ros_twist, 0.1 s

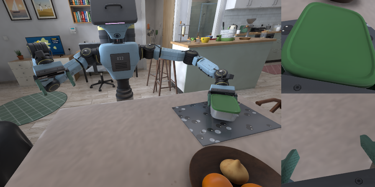R 480 -290 194, 52 41 -75, 61 -79 0, 110. L 591 485 45, 76 -47 -45, -53 -85 -1, 103. Camera 1068 -4 421, -88 13 -46, 17 98 -5

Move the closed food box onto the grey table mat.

right_twist: {linear: {x: 0.000, y: 0.000, z: 0.000}, angular: {x: 0.00, y: 0.00, z: 0.00}}
right_gripper: {position: 0.110}
left_twist: {linear: {x: 0.000, y: -0.001, z: -0.011}, angular: {x: 0.00, y: 0.00, z: 0.00}}
left_gripper: {position: 0.098}
